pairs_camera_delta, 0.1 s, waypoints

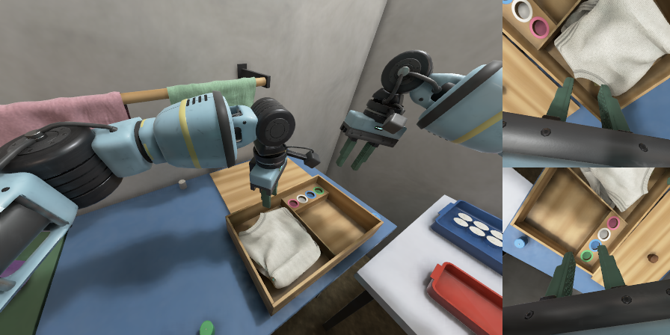R 253 -12 437, -21 80 56, -97 -24 -1, 31. L 49 76 436, 7 76 64, -45 60 -66, 34. Base. Head 0 38. Camera 482, 0 -79 -61

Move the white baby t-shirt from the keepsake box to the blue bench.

R: position x=+13 y=+10 z=+12 rotation rx=+0.5 ry=-7.5 rz=-5.8 | L: position x=+16 y=+9 z=+21 rotation rx=+0.5 ry=+6.8 rz=+5.9 | base forward=+0 left=+0 turn_left=+0.0 | head pan=+0.1 tilt=+1.0
